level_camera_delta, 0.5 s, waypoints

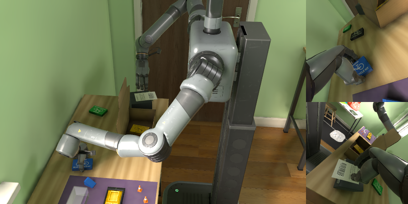R -47 857 1399, 0 100 0, -6 0 -100, 28, tips 17 24 124, 25 68 125, 6 69 124, -15 69 121. L -308 979 957, 0 100 0, 5 0 -100, 50, tips 16 -11 123, 26 -77 125, 6 -77 124, -15 -76 121. Base. Camera 995, 0 57 82, 100 0 0

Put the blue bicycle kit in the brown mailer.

R499500500500500500499t500500500i500500500m500500500r500500500 L539451491510510500486t501483498i499509499m500506499r500503499 B500500500
